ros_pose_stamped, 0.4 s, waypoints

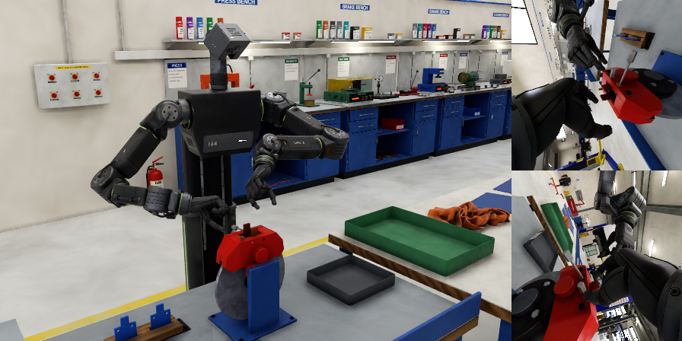R 509 -180 1048, 55 49 -68, -14 85 50, 18, tips 13 18 104, 13 61 105, 5 36 63, -8 34 56, -18 32 50. L 530 -67 1093, 70 10 -71, -15 99 -1, 31, tips 13 -10 104, 13 -69 105, 6 -36 62, -9 -34 55, -18 -33 50. Base. Camera 1657 -660 1526, -87 43 -25, 45 89 -2
right_pose: {position: {x: 0.5093, y: -0.1801, z: 1.0479}, orientation: {x: 0.010, y: 0.917, z: 0.270, w: 0.295}}
right_gripper: {position: 0.0179}
right_thumb: {thumb_x: 0.0131, thumb_y: 0.0181, thumb_z: 0.1044}
right_index: {index_x: 0.0127, index_y: 0.0609, index_z: 0.1054}
right_middle: {middle_x: 0.0052, middle_y: 0.0363, middle_z: 0.0627}
right_ring: {ring_x: -0.0084, ring_y: 0.0339, ring_z: 0.0560}
right_little: {little_x: -0.0182, little_y: 0.0324, little_z: 0.0498}
left_pose: {position: {x: 0.5299, y: -0.0673, z: 1.0927}, orientation: {x: -0.073, y: 0.921, z: 0.026, w: 0.382}}
left_gripper: {position: 0.0306}
left_thumb: {thumb_x: 0.0127, thumb_y: -0.0096, thumb_z: 0.1044}
left_index: {index_x: 0.0127, index_y: -0.0691, index_z: 0.1054}
left_middle: {middle_x: 0.0056, middle_y: -0.0364, middle_z: 0.0623}
left_ring: {ring_x: -0.0086, ring_y: -0.0340, ring_z: 0.0553}
left_little: {little_x: -0.0178, little_y: -0.0331, little_z: 0.0499}
base: {forward: 0.0000, left: 0.0000, turn_left: 0.000}

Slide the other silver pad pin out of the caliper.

right_pose: {position: {x: 0.5278, y: -0.1642, z: 1.0251}, orientation: {x: 0.015, y: 0.916, z: 0.270, w: 0.296}}
right_gripper: {position: 0.0061}
right_thumb: {thumb_x: 0.0121, thumb_y: 0.0258, thumb_z: 0.1044}
right_index: {index_x: 0.0133, index_y: 0.0496, index_z: 0.1056}
right_middle: {middle_x: 0.0051, middle_y: 0.0364, middle_z: 0.0629}
right_ring: {ring_x: -0.0085, ring_y: 0.0339, ring_z: 0.0563}
right_little: {little_x: -0.0180, little_y: 0.0324, little_z: 0.0496}
left_pose: {position: {x: 0.5299, y: -0.0675, z: 1.0925}, orientation: {x: -0.073, y: 0.921, z: 0.026, w: 0.382}}
left_gripper: {position: 0.0310}
left_thumb: {thumb_x: 0.0127, thumb_y: -0.0097, thumb_z: 0.1045}
left_middle: {middle_x: 0.0056, middle_y: -0.0364, middle_z: 0.0624}
left_ring: {ring_x: -0.0087, ring_y: -0.0340, ring_z: 0.0549}
left_little: {little_x: -0.0179, little_y: -0.0328, little_z: 0.0499}
